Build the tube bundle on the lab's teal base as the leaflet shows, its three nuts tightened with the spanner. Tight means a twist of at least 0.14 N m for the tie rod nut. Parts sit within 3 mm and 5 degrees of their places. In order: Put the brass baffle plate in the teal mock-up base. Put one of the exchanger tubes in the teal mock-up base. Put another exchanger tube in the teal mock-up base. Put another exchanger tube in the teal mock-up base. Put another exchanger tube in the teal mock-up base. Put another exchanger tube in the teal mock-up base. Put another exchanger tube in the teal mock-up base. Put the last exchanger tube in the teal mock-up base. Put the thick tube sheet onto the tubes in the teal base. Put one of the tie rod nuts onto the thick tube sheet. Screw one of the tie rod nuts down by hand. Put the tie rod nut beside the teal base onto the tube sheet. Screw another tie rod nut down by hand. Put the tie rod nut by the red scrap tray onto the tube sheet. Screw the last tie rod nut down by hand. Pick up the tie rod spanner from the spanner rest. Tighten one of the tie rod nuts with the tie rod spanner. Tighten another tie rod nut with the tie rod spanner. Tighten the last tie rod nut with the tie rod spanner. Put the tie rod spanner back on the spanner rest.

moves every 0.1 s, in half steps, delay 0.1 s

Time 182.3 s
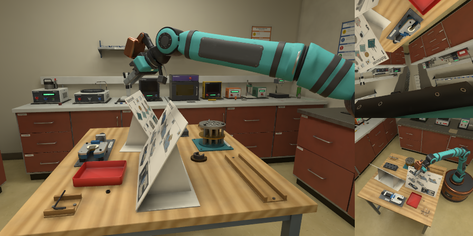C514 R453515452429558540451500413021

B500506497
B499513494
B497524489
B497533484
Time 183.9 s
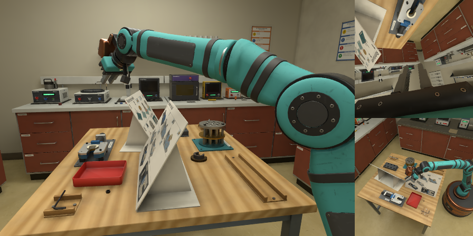C514 R428515464441558557430500428021

B495563470
B496558472
B496551475
B497543479
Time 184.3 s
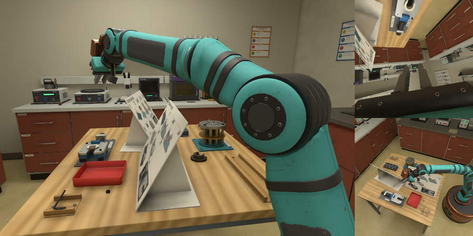C514 R420515469447558562424500435021

B497535483
B498526487
B498517491
hold
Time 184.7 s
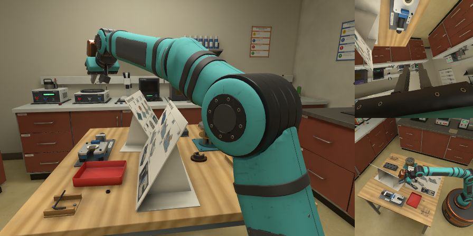C514 R415515473450558565421500439021

hold
hold
hold
hold
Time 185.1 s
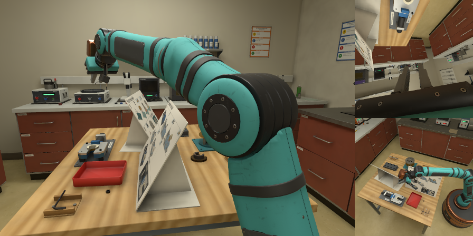C514 R416515473450557565420500439021

R512520474497500498500
R524544448495502496500
R538572421492502494500
R544588405492502494503
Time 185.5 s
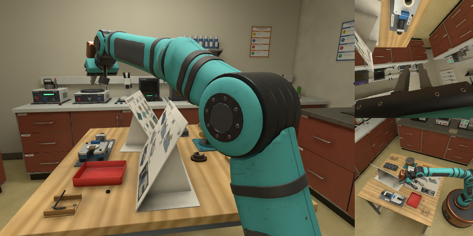C514 R417519470451559564420500440021

R547602398490502493500
R547606398489502494500
R546608395490502493500
R547608393490502493500
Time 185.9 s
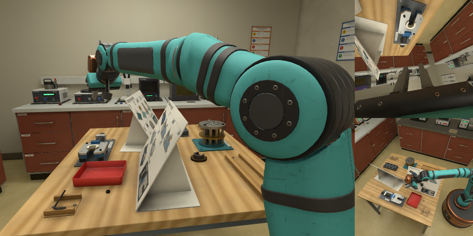C514 R423534455454563562420500441024

R547608393490500493500
R548606394492500494500
R548606394492500494500
R546606393492500494503
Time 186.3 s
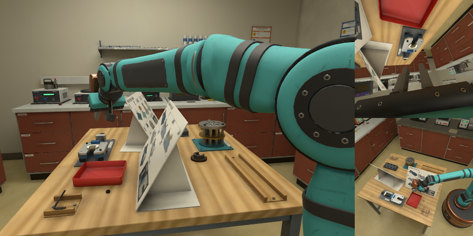C514 R429549441456567560419500441024

R546606393492498494500
R545606394494498495500
R545606394494498495500
R544608396494496495500
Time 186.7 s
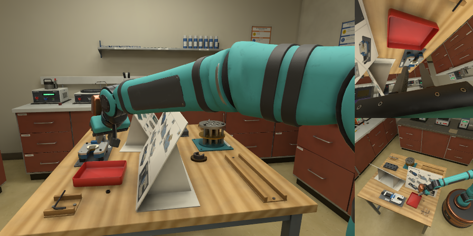C514 R437567423458570557420500441027

R540608405
R530608423495496496500
R514600455
R499588484
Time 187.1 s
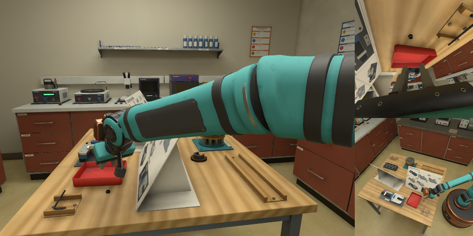C514 R442582411458572555420500439027

R494560501
R495532504
R500510500
hold
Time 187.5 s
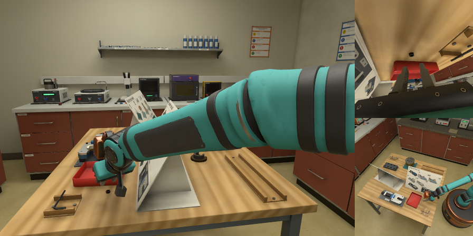C514 R441593409458573554421500439027

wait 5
R503496500
hold
hold
hold
R499510502
R495524506500498500500
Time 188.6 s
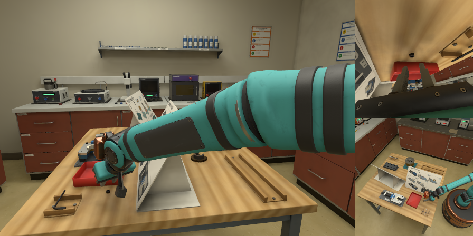C514 R441594409458573554421500439027

R494536511
R494536511
R497532508
R499524502
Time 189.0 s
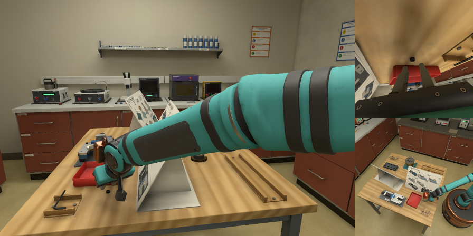C514 R440598411458573554421500438027

R500516500
hold
hold
hold
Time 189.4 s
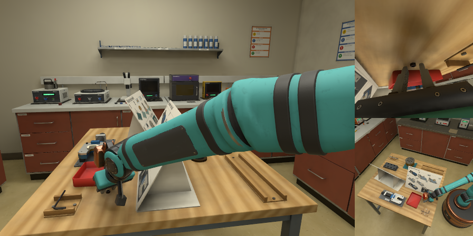C514 R440602411458573554421500438027

hold
R501496498500500500473
hold
hold
hold
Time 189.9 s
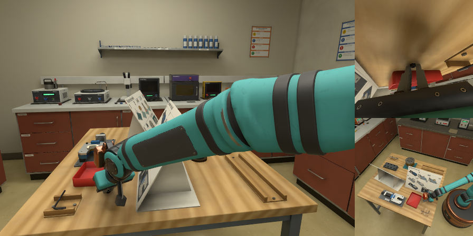C514 R440602411458573554421500438012

R501494498
R503476500
R500452503
R496424512500494500500
R488408521500490500500
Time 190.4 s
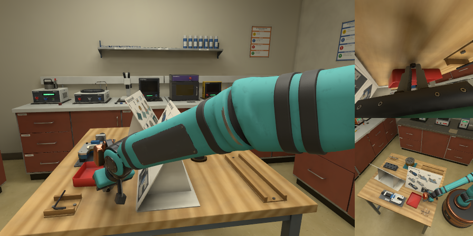C514 R440599411458573554421500438012

R484410526500486500500
R483422527500486500500
R489446519
hold
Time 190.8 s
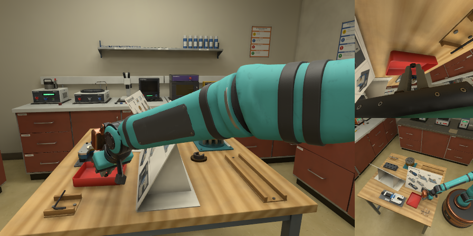C514 R437586415455574550426500433012

hold
hold
hold
hold
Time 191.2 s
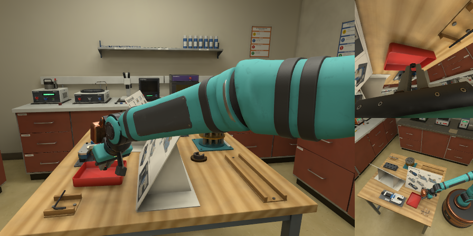C514 R437583416454573550427500432012

B500499501
B500494506
B499487512
B499479519
B498473526
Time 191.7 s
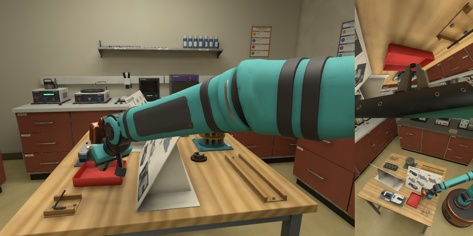C514 R437583414453573549428500430012

B498466532
B498459538
B498453544
B498448550
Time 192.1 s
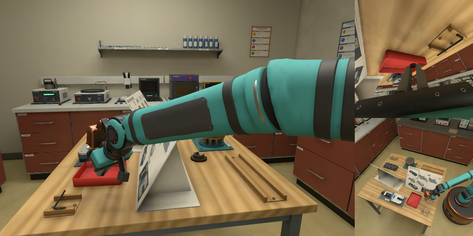C514 R438583403448573544435500424012

B499443554
B499438559
B499433563
B498430566
